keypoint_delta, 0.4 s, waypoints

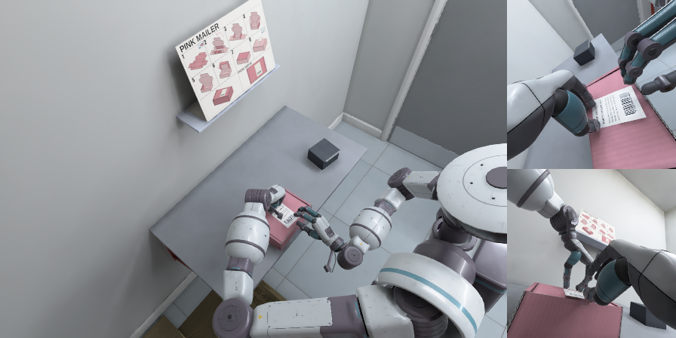R 131 1242 632, -70 40 59, -14 -89 44, 29, tips 22 33 153, 30 83 154, 6 83 155. L 31 1266 711, -5 100 3, -53 0 -85, 32, tips 21 -31 154, 29 -83 155, 6 -83 155. Base. Camera 2212, -4 81 59, 100 5 0

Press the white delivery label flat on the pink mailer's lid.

R520471554505520476491541466t500505500i500494500m500493500 L505479453524504527524492515t501498500i501501500m500499500 B500500500
